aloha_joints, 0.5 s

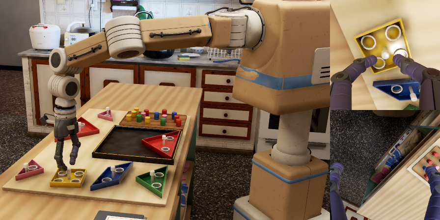R joints 125 1 -105 78 -84 37 74, 400 -89 1172, 0 0 -100, 0 100 0, 126, tips 0 -74 146, 0 74 147. L joints 92 88 -120 63 -64 13 -160, 202 698 909, 0 0 -100, 68 -74 0, 24, tips 0 20 145, 0 -20 146. Torso joints 593. Base. Camera -867 960 1430, 83 -45 -31, -47 -88 3
[1.601, 1.533, -2.091, 1.091, -1.119, 0.223, -2.789, 0.19, 0.000, 0.020, 0.145, 0.000, -0.020, 0.146, 2.178, 0.022, -1.841, 1.355, -1.467, 0.638, 1.283, 1.00, 0.000, -0.074, 0.146, 0.000, 0.074, 0.147, 0.593, 0.000, 0.000, 0.000]

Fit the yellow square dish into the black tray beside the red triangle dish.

[1.516, 1.493, -2.129, 1.073, -1.005, 0.277, -2.737, 0.07, 0.000, 0.013, 0.145, 0.000, -0.011, 0.146, 2.178, 0.022, -1.841, 1.355, -1.467, 0.638, 1.284, 1.00, 0.000, -0.074, 0.146, 0.000, 0.074, 0.147, 0.593, 0.000, 0.000, 0.000]
